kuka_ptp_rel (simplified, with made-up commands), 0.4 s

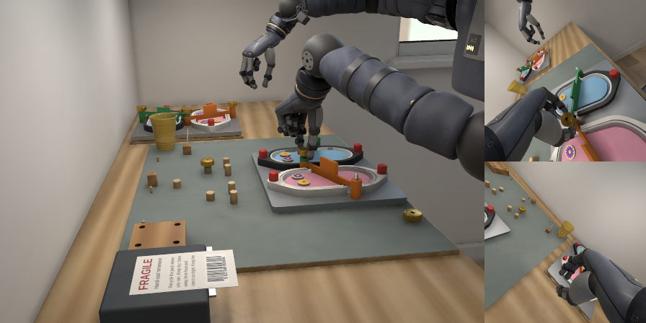R joints 112 80 -113 111 81 -51 19, 519 -369 146, 1 0 -100, 97 26 1, 18, tips 15 31 124, 23 64 125, 6 63 125, -10 41 66, -21 39 60. L joints 57 29 -60 104 74 -72 -16, 479 9 74, 0 1 -100, -19 98 1, 18, tips 16 -24 125, 15 -69 125, 7 -45 63, -10 -42 56, -22 -42 51. Torso joints 637. Base. Camera 682 869 360, -8 -94 -33, -99 10 -3

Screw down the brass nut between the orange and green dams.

R: PTP_REL {A1 0.04, A2 0.00, A3 0.02, A4 0.03, A5 0.00, A6 -0.06, A7 0.02}
R: GRIP(17.7)
L: PTP_REL {A1 -5.60, A2 -5.03, A3 0.09, A4 11.59, A5 -35.97, A6 -16.21, A7 53.35}
L: GRIP(17.1)
L: SET_thumb({thumb_x -1.4, thumb_y -2.7, thumb_z 0.0})
L: SET_index({index_x -0.5, index_y 1.1, index_z 0.0})
L: SET_middle({middle_x 0.0, middle_y 1.0, middle_z 8.6})
L: SET_ring({ring_x 0.6, ring_y 2.0, ring_z 7.1})
L: SET_little({little_x -0.4, little_y 1.0, little_z 5.8})
